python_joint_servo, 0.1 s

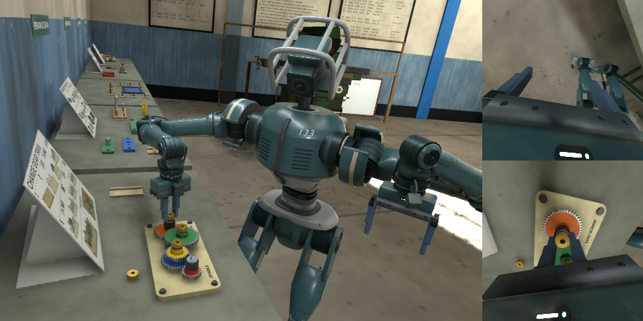R joints 74 55 -74 120 -97 97 165, 390 -215 86, 0 0 -100, -98 20 0, 25. L joints 148 95 -122 131 -74 113 -139, 272 373 208, -1 0 -100, 0 -100 0, 110. Torso joints 394. Base. Camera 1051 427 607, -80 -50 -34, -56 82 10
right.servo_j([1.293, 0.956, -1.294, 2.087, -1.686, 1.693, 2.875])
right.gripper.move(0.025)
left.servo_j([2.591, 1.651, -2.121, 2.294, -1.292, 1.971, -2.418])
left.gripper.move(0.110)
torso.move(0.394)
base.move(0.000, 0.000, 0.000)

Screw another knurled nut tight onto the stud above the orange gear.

right.gripper.move(0.040)
